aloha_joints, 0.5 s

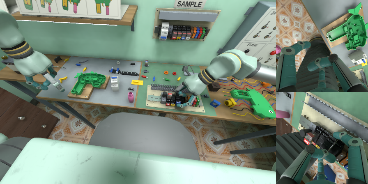R joints 89 57 -92 124 -98 75 -46, 390 -152 51, -6 47 -88, -5 -88 -47, 61, tips 0 26 106, 41 18 147, -42 18 147. L joints 141 80 -123 126 -116 123 2, 324 401 147, 0 0 -100, 100 0 0, 60, tips 0 -28 106, 38 -22 147, -37 -22 146. Torso joints 251. Base. Head 7 55. Camera 96 10 476, 57 7 -82, 12 -99 0
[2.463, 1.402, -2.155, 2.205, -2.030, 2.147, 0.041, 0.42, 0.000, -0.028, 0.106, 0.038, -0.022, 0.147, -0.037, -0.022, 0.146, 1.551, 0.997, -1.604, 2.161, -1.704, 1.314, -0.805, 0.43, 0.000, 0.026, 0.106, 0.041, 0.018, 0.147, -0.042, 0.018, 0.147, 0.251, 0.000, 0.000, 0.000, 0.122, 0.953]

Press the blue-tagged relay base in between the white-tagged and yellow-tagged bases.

[2.463, 1.402, -2.155, 2.205, -2.029, 2.147, 0.041, 0.42, 0.000, -0.028, 0.106, 0.038, -0.022, 0.147, -0.037, -0.022, 0.146, 1.522, 1.007, -1.602, 2.151, -1.693, 1.287, -0.826, 0.33, 0.000, 0.026, 0.105, 0.023, 0.016, 0.145, -0.024, 0.016, 0.145, 0.251, 0.000, 0.000, 0.000, 0.122, 0.953]
